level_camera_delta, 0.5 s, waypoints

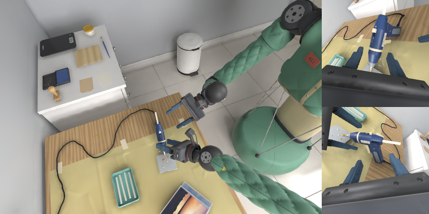R 13 709 414, -83 46 -31, -55 -62 56, 67. L -31 741 314, -79 42 45, 61 59 52, 60. Camera 792, -5 83 56, 100 6 0

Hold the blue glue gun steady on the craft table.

R500499500 L490503505499500501460
